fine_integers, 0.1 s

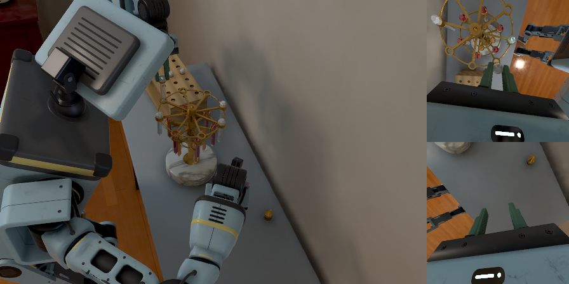R 479 -173 221, 6 25 -97, 97 -26 0, 45. L 356 236 371, 4 -26 -97, -99 -14 0, 20. Base. Camera 282 -807 1220, 16 65 -74, 98 -18 5
47911,-17335,22123,-23511,-18056,-3027,4550,35553,23552,37063,22276,-19424,3015,2014,0,0,0

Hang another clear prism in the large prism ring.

47918,-17360,22116,-23511,-18055,-3024,4550,35541,23592,33462,22272,-19420,3024,0,-2,0,1
